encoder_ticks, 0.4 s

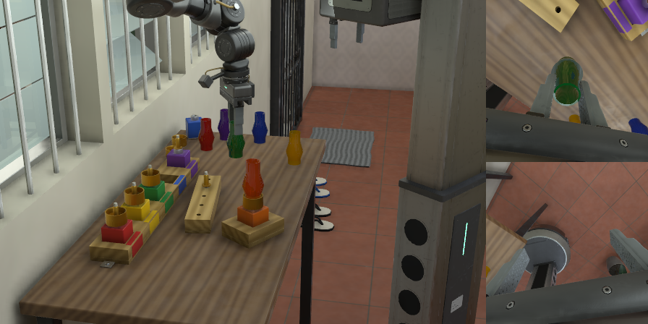R joints 91 46 -111 96 -70 -1 139, 515 -368 1057, 0 0 -100, 0 -100 0, 110. L joints 70 34 -109 119 -71 -30 61, 356 224 948, 1 0 -100, 93 -36 1, 30. Torso joints 945. Base. Camera -908 1288 1511, 70 -61 -37, -65 -76 -1
3081,2576,790,3139,1251,2032,3631,110,2839,2440,810,3406,1245,1710,2745,30,945,0,0,2048

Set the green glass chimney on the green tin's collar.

3081,2577,790,3139,1251,2032,3630,110,2882,2633,838,3454,1249,1768,2705,20,945,0,0,2048
